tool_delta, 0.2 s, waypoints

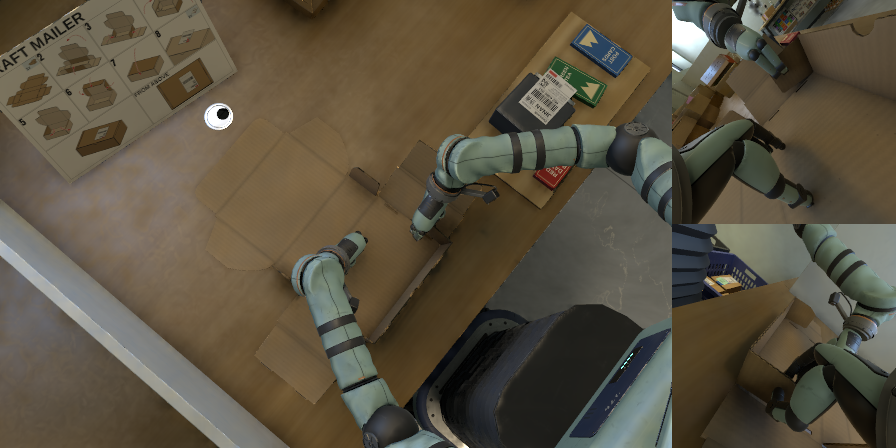R 183 1376 290, 7 100 -7, -70 0 -72, 0, tips 16 27 90, 17 39 89, 5 39 55. L 39 1407 246, -1 100 0, -57 0 -82, 43, tips 12 -2 106, 12 -76 107, 6 -38 52. Base. Camera 1422, 0 98 21, 100 0 0

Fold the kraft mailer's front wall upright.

R499500503500500500503t500497500i500502501m500499500 L501502509500501500486t501490501i501509501m500500500
